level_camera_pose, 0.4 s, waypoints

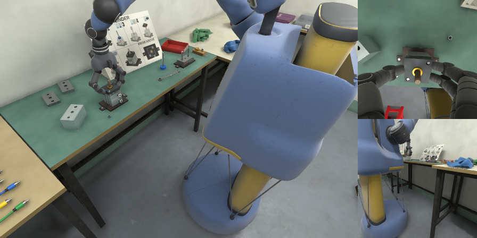R -300 533 752, -1 100 0, 62 1 79, 55, tips 0 -39 167, 15 38 166, -15 39 166. Base. Camera 1420, 3 69 72, 100 -4 0
R425633438499600500562501579055t500500500i500500500m500500500 B500500500

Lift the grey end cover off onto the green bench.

R424617439499600500562501579040t500508498i500492498m500492498
